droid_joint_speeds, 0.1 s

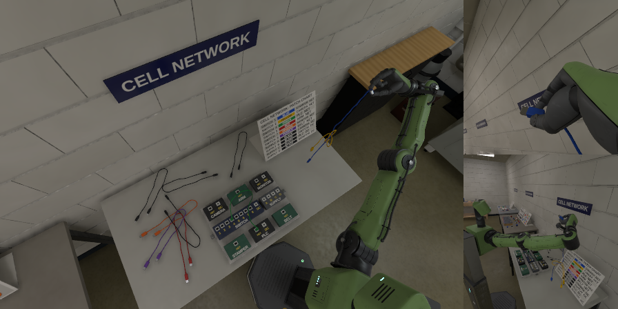R joints 21 107 15 101 170, 253 -639 1534, 56 81 -17, 73 -38 57, 3, tips 16 33 124, 16 58 125, 6 45 63, -10 43 56. Torso joints 757. Base. Camera 459 58 2116, 18 -38 -91, -89 -46 2

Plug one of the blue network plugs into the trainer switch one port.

[0.00, 0.00, 0.00, 0.00, 0.00, 1.00, 0.000, 0.000, 0.000, 0.000, 0.000, 0.000, 0.000, 0.000, 0.000, 0.000, 0.000, 0.000, 0.000, 0.000, 0.000, 0.00]
